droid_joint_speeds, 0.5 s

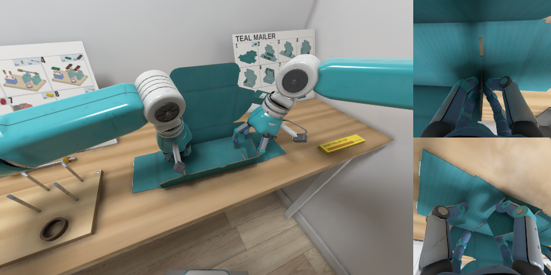R joints 47 32 -62 83 59 -67 -40, 473 -124 855, 12 23 -97, -9 97 22, 67, tips 0 -40 123, 40 0 123, 0 40 123, -40 0 123. L joints 35 16 -54 88 23 -87 32, 443 85 843, 29 1 -96, -85 47 -25, 1, tips 0 8 120, 6 0 123, 0 -6 122, -9 0 122. Torso joints 570. Base. Head 1 43. Camera 156 1 1170, 73 1 -68, 1 -100 0

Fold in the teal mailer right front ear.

[0.07, -0.11, -0.10, 0.00, -0.04, -0.01, -0.22, 0.47, 0.000, 0.000, 0.000, 0.000, 0.000, 0.000, 0.000, 0.000, 0.000, 0.000, 0.000, 0.000, 0.00, 0.00, 0.00, 0.00, 0.00, 0.00, 0.00, 1.00, 0.000, 0.000, 0.000, 0.000, 0.000, 0.000, 0.000, 0.000, 0.000, 0.000, 0.000, 0.000, 0.000, 0.000, 0.000, 0.000, 0.00, 0.00]
